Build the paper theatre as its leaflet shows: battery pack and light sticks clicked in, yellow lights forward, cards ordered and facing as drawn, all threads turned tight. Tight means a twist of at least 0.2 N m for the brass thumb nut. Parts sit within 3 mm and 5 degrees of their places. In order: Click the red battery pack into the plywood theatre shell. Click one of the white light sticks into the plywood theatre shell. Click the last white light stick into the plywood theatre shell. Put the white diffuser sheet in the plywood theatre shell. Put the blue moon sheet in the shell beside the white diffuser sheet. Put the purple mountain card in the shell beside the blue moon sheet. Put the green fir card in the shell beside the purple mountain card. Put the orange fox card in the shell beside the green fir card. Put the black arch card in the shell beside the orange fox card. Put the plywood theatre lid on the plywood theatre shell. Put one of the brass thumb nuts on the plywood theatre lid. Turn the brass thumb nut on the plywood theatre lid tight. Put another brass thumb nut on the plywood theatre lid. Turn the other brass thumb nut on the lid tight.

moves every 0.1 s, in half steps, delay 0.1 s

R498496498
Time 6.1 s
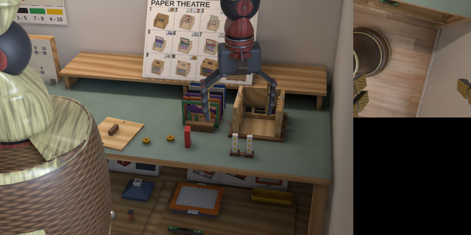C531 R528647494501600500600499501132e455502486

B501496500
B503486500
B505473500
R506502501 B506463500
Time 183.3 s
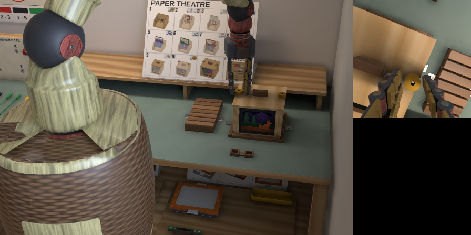C531 R541689606501600500401501483034e491543553

R498496496500384500500
R498496498500384500500
R496496498500384500500
R498496498500386500500
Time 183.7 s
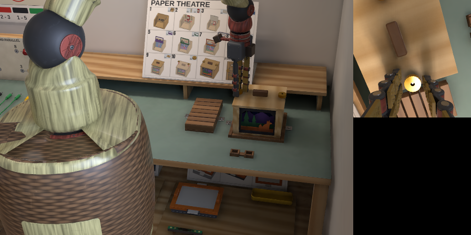C531 R541689606501600500450501414034e491543553

R498496498500386500500
R498496498500384500500
R498496498500384500500
R498496498500384500500
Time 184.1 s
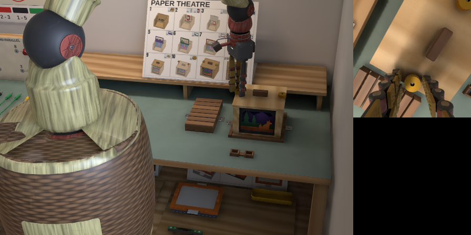C531 R541689606501600501544500410034e491543553

R498496498500384500500
R498496498500396500500
R498496498500438500500
hold
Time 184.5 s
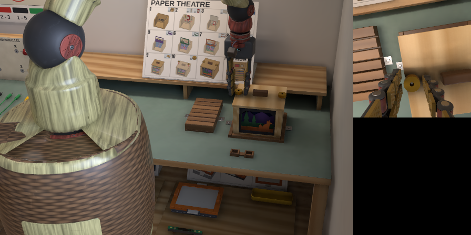C531 R541689606501600501593500464034e491543553

R498496498500498500500
hold
hold
R496496498500500500479
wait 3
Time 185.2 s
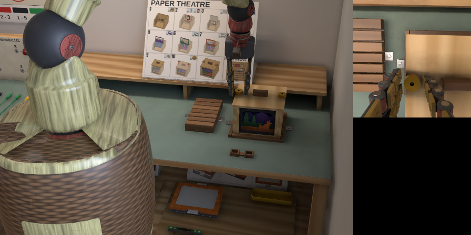C531 R541689606500600500598500482034e491543553

hold
hold
hold
hold
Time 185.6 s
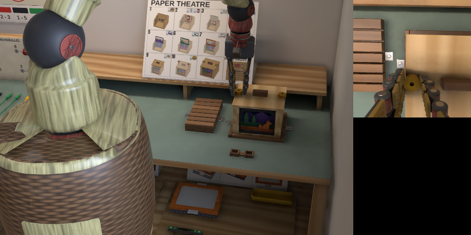C531 R541689606500600500598500482024e491543553

hold
hold
R498496498502508500500
R498496498500542500500
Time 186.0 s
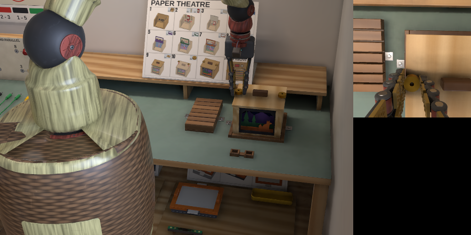C531 R541689606500600500598500482023e491543553

R498496498500576500500
R498496498500590498500
R498494498500592498500
R498494498500592498500
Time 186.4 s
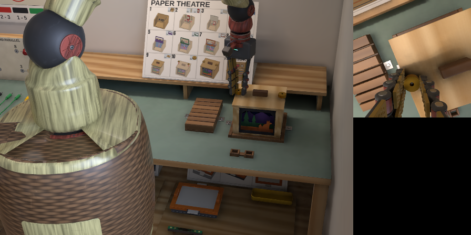C531 R541689606500600500579500439023e491543553

R498494498500594498500
R498494500500594498500
R498494500500588500500
R498494500500568500500
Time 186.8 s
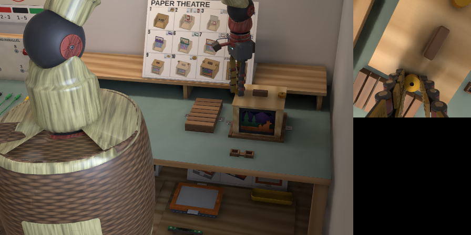C531 R541689606501600501529500404023e491543553

R498494500500548500500
R498494500500540500500
R498494500500538500500
R498494500500538500500
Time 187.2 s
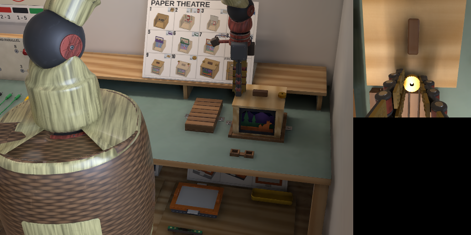C531 R541690606501600501478501402023e491543553

R498494500500538500500
R498494500500538500500
R498494500500540500500
R500494500500540500500
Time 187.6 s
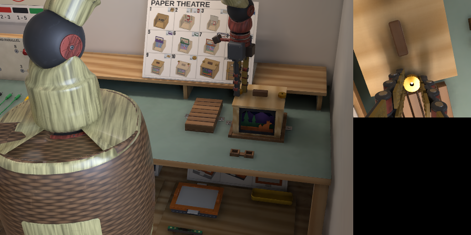C531 R541690606501600501452501412023e491543553

R500494500500536500500
R500494500500528500500
R500494500500520498500
R500494500500516498500
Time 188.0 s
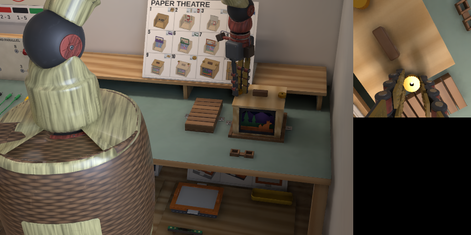C531 R541690605500600500431500427023e491543553

R500494500500514498500
R500494500500514500500
R500494500502514500500
R500494500502514500500
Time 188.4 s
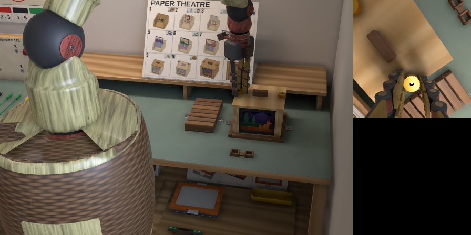C531 R541690606501600500424500435023e491543553

R500494500500514498500
R500494500500516498500
R500494500500516500500
R502494500500514500500
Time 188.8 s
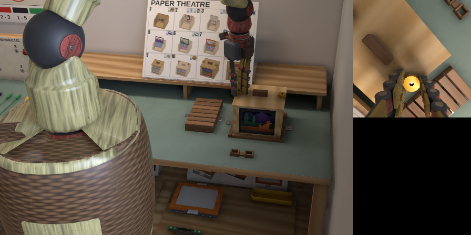C531 R541690606501600500418501443023e491543553

R502492500500516500500
R500492500502526498500
R500492500502536498500
R502492498500540500500
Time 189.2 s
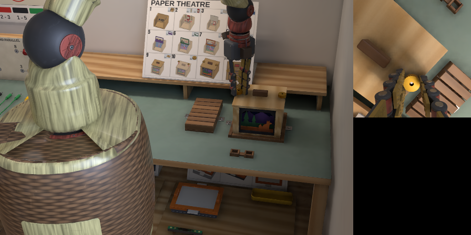C531 R541690606500600500413500451023e491543553

R502492498500540500500
R500494498500540498500
R498494496500540498500
R498494496500540500500
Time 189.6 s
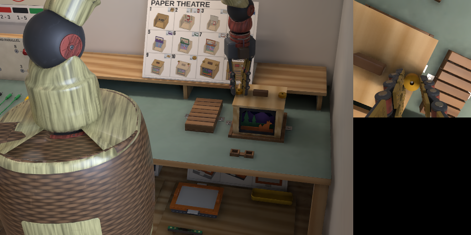C531 R541690606501600500402501482023e491543553

R498496498500500500500
hold
hold
hold
